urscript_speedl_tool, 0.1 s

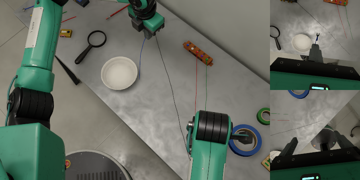R 104 836 165, 0 100 0, 8 0 -100, 110. L -38 805 533, 2 100 0, 69 -1 -73, 0. Camera 1062, -9 92 38, 99 10 0

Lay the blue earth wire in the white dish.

speedl(in_tool([0.000, -0.001, 0.000, 0.00, 0.00, 0.00]), a=5) # right
rq_move(0) # right
speedl(in_tool([-0.059, -0.140, -0.009, -0.02, -0.02, 0.31]), a=5) # left
rq_move(255) # left
